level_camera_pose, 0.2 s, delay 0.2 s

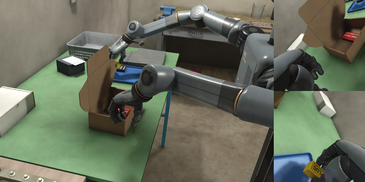R -85 603 1391, -9 98 15, -87 0 -49, 19, tips 17 27 123, 25 62 124, 6 63 124, -14 63 120. L -4 506 717, -1 100 0, 78 1 -63, 31, tips 17 -23 123, 26 -70 124, 6 -70 125, -15 -70 121. Base. Camera 1548, 2 49 87, 100 -5 0
R479651598491598515413500451019t500500500i500500500m500500500r500500500 L499627429499600500578501437031t500500500i500500500m500500500r500500500 B500500500

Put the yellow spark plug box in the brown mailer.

R481650596491598515414500449004t501513496i499492498m500497499r500499500 Lm500499499
